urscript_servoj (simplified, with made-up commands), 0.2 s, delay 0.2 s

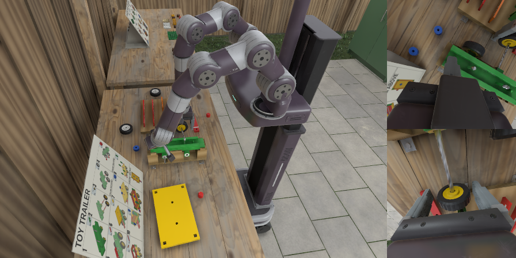R joints -26 50 35 95 -53 3 168, 351 -61 816, 0 -5 -100, 100 1 0, 89. L joints 5 39 57 63 74 35 -142, 492 100 879, 20 -54 -82, -94 -35 0, 0. Torso joints 804. Base. Camera 452 866 1693, -12 -71 -69, -99 14 3
right: servoj([-0.4476, 0.8704, 0.6065, 1.6506, -0.9286, 0.0584, 2.9375])
right: rq_move(14)
left: servoj([0.0799, 0.6777, 0.9904, 1.0932, 1.2959, 0.6132, -2.4755])
left: rq_move(255)
set_torso([0.804])
set_base([0.000, 0.000, 0.0000])

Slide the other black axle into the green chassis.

right: servoj([-0.4483, 0.8792, 0.5900, 1.6599, -0.9230, 0.0581, 2.9327])
right: rq_move(41)
left: servoj([0.0787, 0.6828, 0.9901, 1.0908, 1.2957, 0.6122, -2.4747])
set_base([0.000, 0.000, 0.0003])
